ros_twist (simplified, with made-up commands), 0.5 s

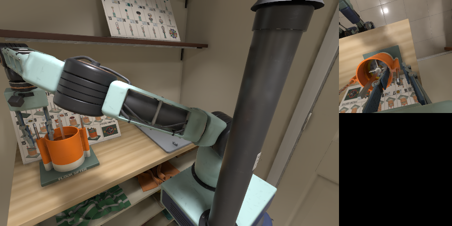R 490 417 163, 0 0 -100, 1 100 0, 43. Base. Camera -167 374 499, 70 -59 -40, -63 -78 6

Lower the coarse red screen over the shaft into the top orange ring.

twist: {linear: {x: 0.000, y: -0.001, z: 0.101}, angular: {x: 0.00, y: 0.00, z: 0.00}}
gripper: {position: 0.043}
cmd_vel: {linear: {x: 0.000, y: 0.000}, angular: {z: 0.000}}
